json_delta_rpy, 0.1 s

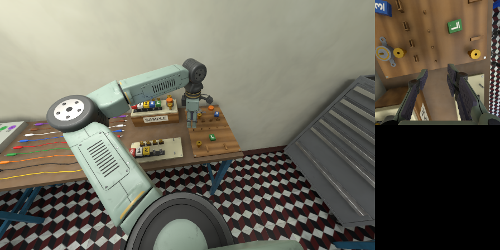R 669 -84 78, -1 0 -100, -98 18 1, 44. Base. Head -7 47. Camera 235 -10 516, 68 -8 -73, -12 -99 0

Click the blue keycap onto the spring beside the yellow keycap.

{"arm": {"position": {"x": 14.5, "y": -25.2, "z": 0.0}, "rotation": {"roll": 0.1, "pitch": 0.0, "yaw": -1.4}}}
